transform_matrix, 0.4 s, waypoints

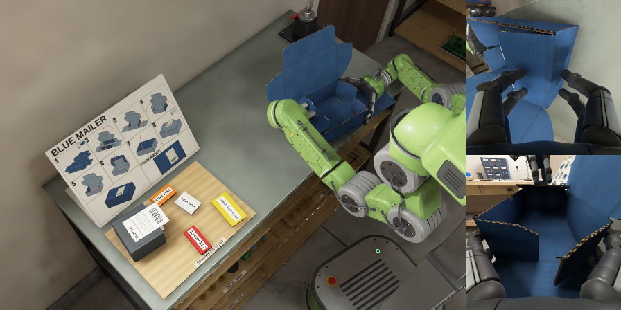R 516 -99 36, -3 98 -18, 100 4 5, 126, tips 18 -90 135, 18 91 135, -18 88 137, -18 -92 134. L 506 121 90, 25 -54 -80, -3 82 -57, 56, tips 18 36 147, 18 -36 147, -18 -35 147, -18 36 147. Base. Camera -193 823 1338, 47 -29 -83, -53 -85 0
right matrix: -0.054 0.998 -0.029 0.516 0.176 0.038 0.984 -0.099 0.983 0.048 -0.177 0.036; gripper: 0.126; thumb: 0.018 -0.090 0.135; index: 0.018 0.091 0.135; middle: -0.018 0.088 0.137; ring: -0.018 -0.092 0.134
left matrix: -0.968 -0.025 0.251 0.506 -0.163 0.823 -0.544 0.121 -0.193 -0.567 -0.801 0.090; gripper: 0.056; thumb: 0.018 0.036 0.147; index: 0.018 -0.036 0.147; middle: -0.018 -0.035 0.147; ring: -0.018 0.036 0.147
base: 0.000 0.000 0.000

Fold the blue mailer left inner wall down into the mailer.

right matrix: -0.057 0.998 -0.029 0.516 0.177 0.039 0.984 -0.099 0.983 0.051 -0.178 0.035; thumb: 0.018 -0.087 0.137; index: 0.018 0.086 0.138; ring: -0.018 -0.092 0.135
left matrix: -0.961 -0.026 0.277 0.527 -0.066 0.989 -0.136 0.117 -0.270 -0.149 -0.951 0.071; gripper: 0.015; thumb: 0.018 0.019 0.144; index: 0.018 -0.013 0.142; middle: -0.018 -0.012 0.142; ring: -0.018 0.013 0.142
